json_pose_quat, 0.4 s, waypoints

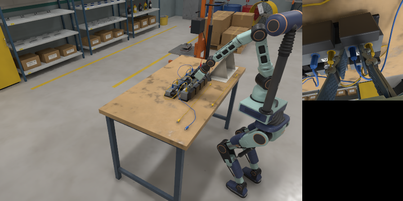R 479 276 100, 47 19 -86, -39 92 0, 29. Base. Camera -559 1472 944, 67 -51 -53, -62 -79 -2
{"arm": {"position": [0.479, 0.276, 0.100], "rotation": [0.258, -0.191, 0.946, 0.051], "gripper": 0.029}, "base": [0.000, 0.000, 0.000]}

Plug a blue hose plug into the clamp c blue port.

{"arm": {"position": [0.453, 0.276, 0.136], "rotation": [0.189, -0.141, 0.972, 0.024]}}
